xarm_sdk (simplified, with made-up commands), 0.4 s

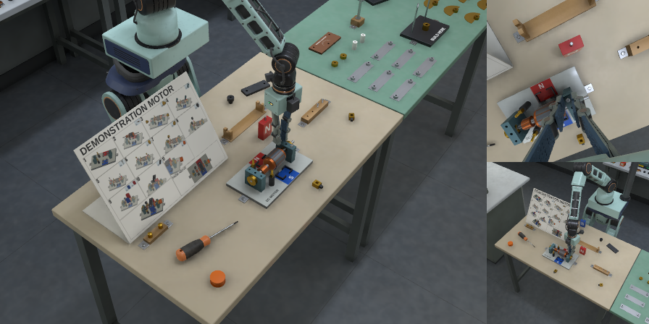R 517 -4 89, 0 0 -100, 18 98 0, 16. Base. Camera 1245 -1118 1301, -44 56 -71, 79 62 0
arm.set_servo_cartesian([516.9, -3.9, 88.5, -179.9, -0.2, 169.8])
arm.set_gripper_position(98)
base.move(0.0, 0.0, 0.0)

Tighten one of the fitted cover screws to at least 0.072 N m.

arm.set_servo_cartesian([516.8, -3.6, 87.3, -179.9, -0.2, 151.3])
arm.set_gripper_position(0)
base.move(0.0, -0.1, 0.0)
